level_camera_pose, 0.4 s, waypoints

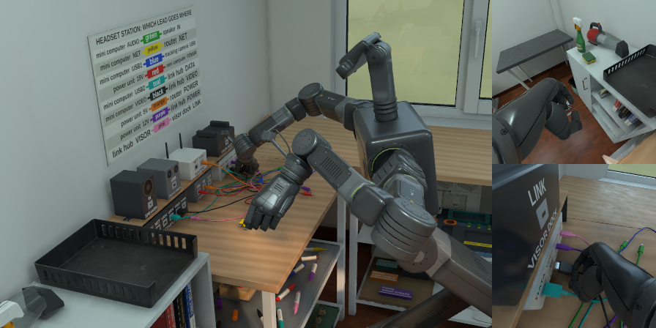R -81 903 2092, -43 88 21, 56 7 83, 0, tips 16 40 104, 19 53 108, 7 45 63, -10 43 56, -22 42 51. L -13 639 1180, -34 91 23, 57 0 82, 7, tips 17 -31 107, 18 -62 108, 6 -43 74, -10 -40 66, -22 -39 60. Base. Camera 907, -2 38 92, 100 6 0
R480726773457588521556507583000t500500500i500500500m500500500r500500500l500500500 L497660545466591523557500582007t500500500i500500500m500500500r500500500l500500500 B500500500

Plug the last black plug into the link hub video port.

R481724774472592526556493583000t506525480i507473476r500499500 L497660545466591523557500582006
